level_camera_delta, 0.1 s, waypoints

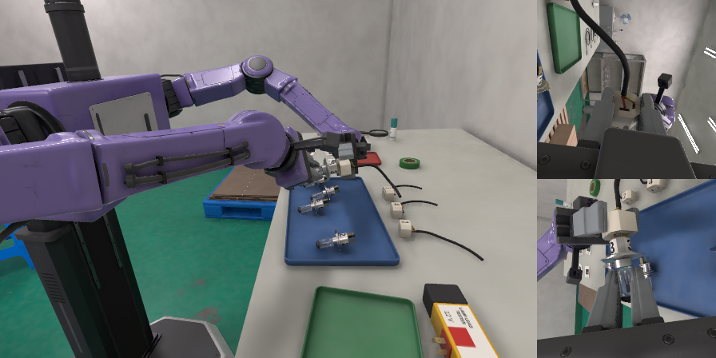R 72 226 567, 49 54 68, 13 73 -67, 15. L 144 223 580, -20 -5 -98, -10 -99 7, 29. Camera 382, -3 38 92, 100 7 0

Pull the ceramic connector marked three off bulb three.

R496501500500499501485 L506500502500496501472
